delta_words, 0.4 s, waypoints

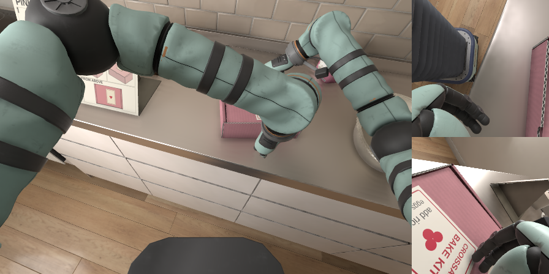R 182 399 462, -1 99 10, -100 -1 4, 23, tips 13 25 103, 18 62 105, 3 59 105. L 163 388 272, 49 62 62, 38 -79 49, 32, tips 13 -17 104, 18 -61 105, 4 -62 105. Base. Head 0 49. Camera 489, 0 82 57, 100 0 0

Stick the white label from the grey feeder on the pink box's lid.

R right 2 down 4 tipaway 0 open 9t499492501i500500500m500503501 L right 7 down 46 away 7 tipaway 0 close 1i500500500m500500500 B500500500
